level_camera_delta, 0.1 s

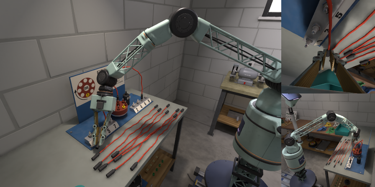R -213 598 583, -9 83 -55, 99 2 -14, 15. Base. Camera 661, 1 47 88, 100 -2 0

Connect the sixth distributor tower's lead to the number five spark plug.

R498454495518491502485 B500500500
